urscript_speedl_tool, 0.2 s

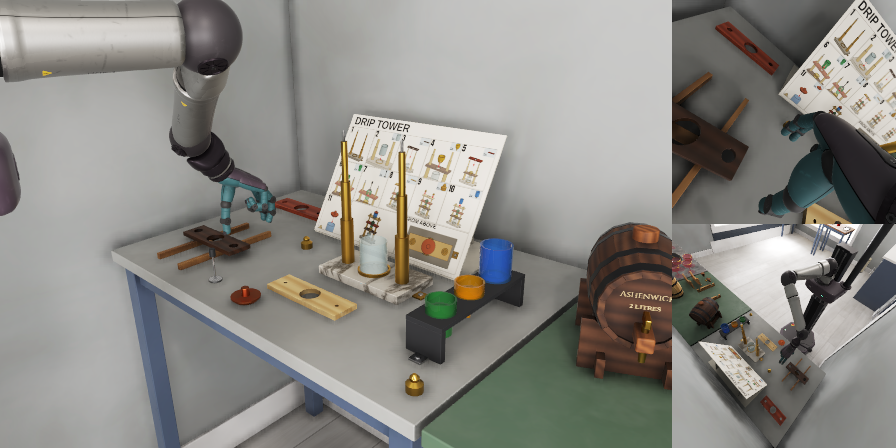R -207 432 1170, 1 100 -1, 73 0 68, 86, tips 15 -4 124, 24 97 125, 6 98 126, -10 41 66, -21 39 60. Base. Camera 526, -1 36 93, 100 4 0

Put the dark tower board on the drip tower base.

speedl(in_tool([0.231, -0.007, 0.032, -0.01, 0.03, -0.04]), a=5)
rq_move(25)
set_thumb([0.000, 0.000, 0.000])
set_index([0.000, 0.000, 0.000])
set_middle([0.000, 0.000, 0.000])
set_ring([0.000, 0.000, 0.000])
set_little([0.000, 0.000, 0.000])
set_base([0.000, 0.000, 0.00])
